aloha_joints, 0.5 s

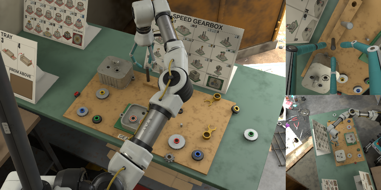R joints 132 36 -111 52 -71 97 39, 751 -294 129, 0 0 -100, -90 43 0, 42, tips 0 -27 200, 23 14 199, -24 14 199. Torso joints 142. Base. Camera -278 -378 1157, 64 7 -77, 3 -100 -7
[2.296, 0.633, -1.939, 0.907, -1.244, 1.695, 0.677, 0.24, 0.000, -0.027, 0.200, 0.023, 0.014, 0.199, -0.024, 0.014, 0.199, 0.142, 0.000, 0.000, 0.000]

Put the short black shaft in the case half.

[2.215, 0.676, -1.940, 0.990, -1.273, 1.594, 0.714, 0.24, 0.000, -0.027, 0.200, 0.024, 0.014, 0.199, -0.024, 0.014, 0.199, 0.142, 0.000, 0.000, 0.000]
